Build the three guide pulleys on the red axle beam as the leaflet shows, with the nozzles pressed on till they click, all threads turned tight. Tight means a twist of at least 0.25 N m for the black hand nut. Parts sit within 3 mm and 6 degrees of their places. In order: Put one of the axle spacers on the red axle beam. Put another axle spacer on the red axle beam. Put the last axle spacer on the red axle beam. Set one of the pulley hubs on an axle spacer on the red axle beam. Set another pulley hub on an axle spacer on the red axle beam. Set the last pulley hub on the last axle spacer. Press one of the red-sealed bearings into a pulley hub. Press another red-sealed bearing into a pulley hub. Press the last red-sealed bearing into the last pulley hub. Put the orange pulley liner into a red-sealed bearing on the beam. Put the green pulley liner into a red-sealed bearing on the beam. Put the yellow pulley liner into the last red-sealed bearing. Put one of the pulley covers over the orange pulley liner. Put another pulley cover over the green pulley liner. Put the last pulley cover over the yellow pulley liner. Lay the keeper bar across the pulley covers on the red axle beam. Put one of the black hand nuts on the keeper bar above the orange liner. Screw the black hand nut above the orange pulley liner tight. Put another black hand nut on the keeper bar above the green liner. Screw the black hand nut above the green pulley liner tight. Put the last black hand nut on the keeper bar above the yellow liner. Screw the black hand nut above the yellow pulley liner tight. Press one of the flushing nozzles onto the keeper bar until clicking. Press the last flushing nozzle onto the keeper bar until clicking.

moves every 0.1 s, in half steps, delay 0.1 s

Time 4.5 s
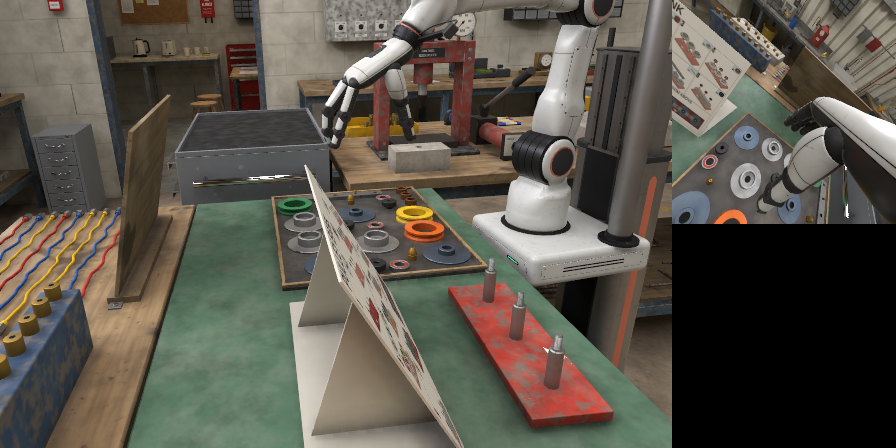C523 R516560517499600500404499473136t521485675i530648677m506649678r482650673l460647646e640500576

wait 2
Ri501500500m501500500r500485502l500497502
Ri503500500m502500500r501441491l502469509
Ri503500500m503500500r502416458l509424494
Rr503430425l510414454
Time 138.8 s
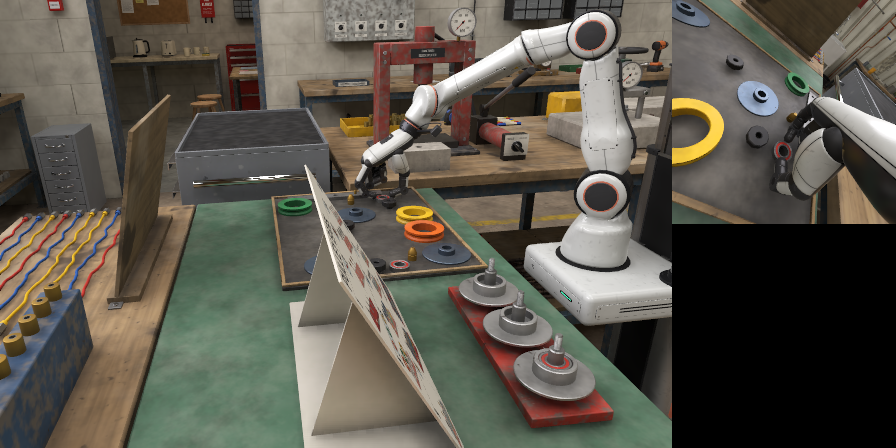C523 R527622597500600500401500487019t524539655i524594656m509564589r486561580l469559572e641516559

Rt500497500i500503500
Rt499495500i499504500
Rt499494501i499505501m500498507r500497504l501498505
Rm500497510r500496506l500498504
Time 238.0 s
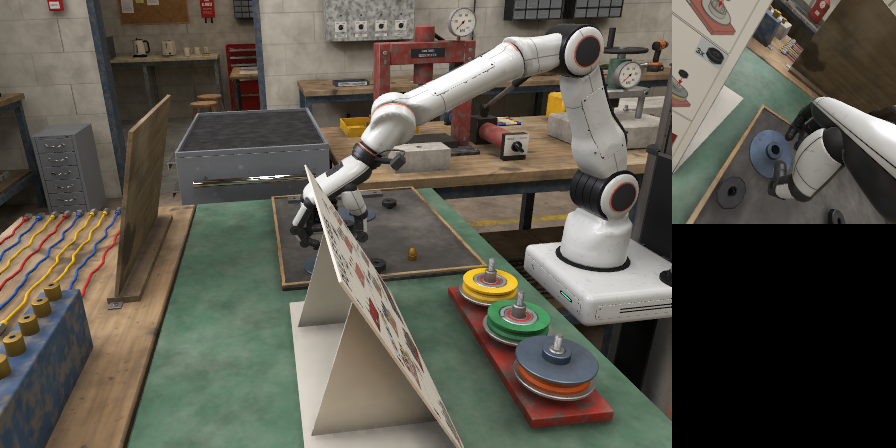C523 R494614498500600500401500487026t524533655i523600656m509562606r486557594l470555584e621522538

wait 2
R495512495
R491526489
R494536492
R498532499t500504500i500498500
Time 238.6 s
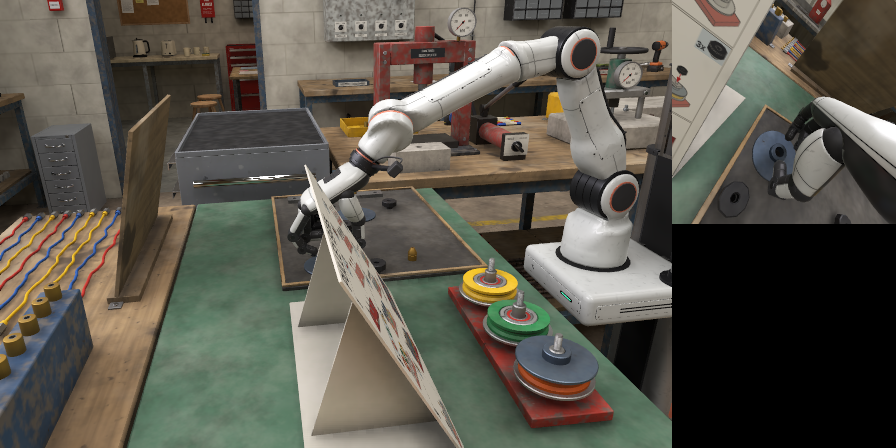C523 R492618496500600500401500487027t524533655i523600656m509562606r486557594l470555584e619523537

R501526502m500500499r500500499
R501516502t500507499i501495499m500500496r500500497l500500498
R502506501t500501500i500499500m500499500r499500500l500500501
R504504501t500503499i500496499m500499499r500500499l500500499
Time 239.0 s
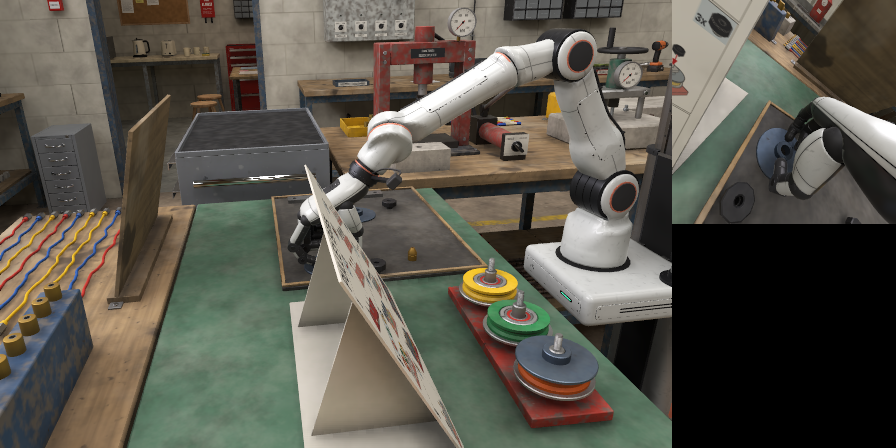C523 R492623496500600500401500487020t524538654i524596655m509562603r486557592l470555583e617524537

Rt501506498i501494499m500500495r500500496l501501496
Rt501509497i501492498m500500495l501501496
Rm500500495r500500496l501501496
Rt501509498i501493499m500500496r500500496l501501497
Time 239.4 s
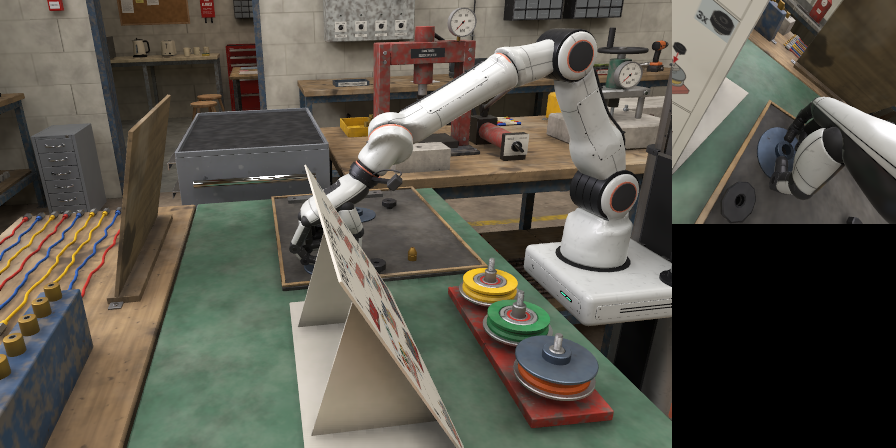C523 R492623496500600500401500487015t524540653i525592654m509562599r486557589l470556580e617524537

Rm500500496r500501496l500501497
Ri501492498m500500496r500501496l500501497
Rt501509497m500500496r500501496l500501497
Rm500500496r499501496l500501497
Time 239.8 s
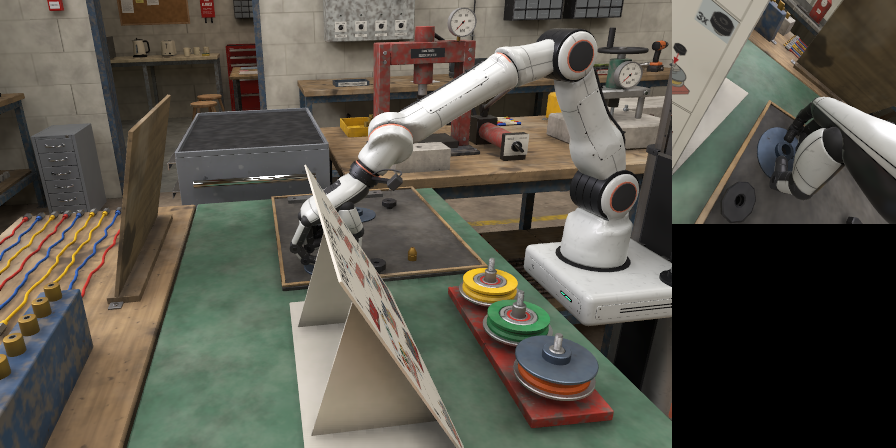C523 R492623496499600500401499487014t524541654i525592655m509562594r486558584l470558576e617524537

R501498502m500501496l500501497
R501482502r499502498
R504460501
R517432499500502500500m500501499r500502498
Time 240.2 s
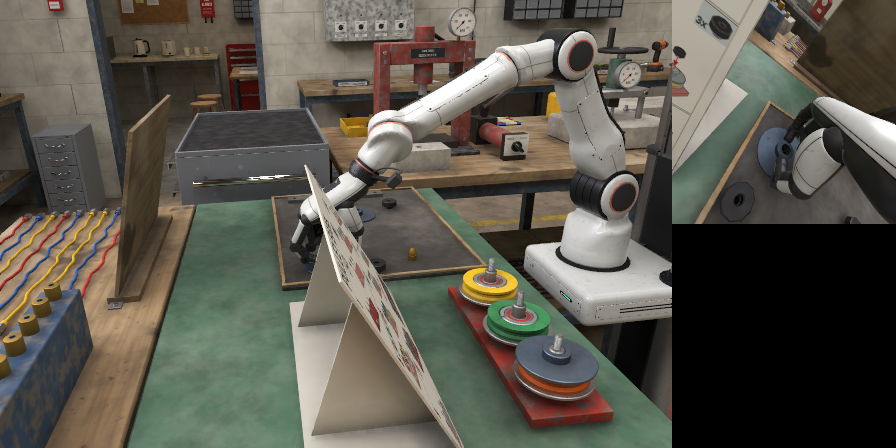C523 R492621496500600500401500487015t524541654i525592655m509563590r486559581l469559573e617524537

R533420493
R561428484500504500500
R583446478500506500500
R597458474500506500500
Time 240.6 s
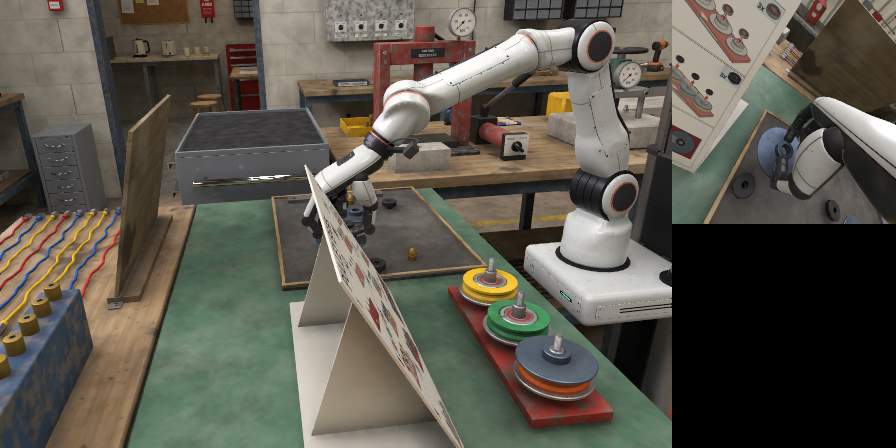C523 R504605493499600499400499490015t524541654i525592655m509564589r486560579l469559572e631518540

R598466470501506498500
R598472461
R594476454501504496500
R585480441
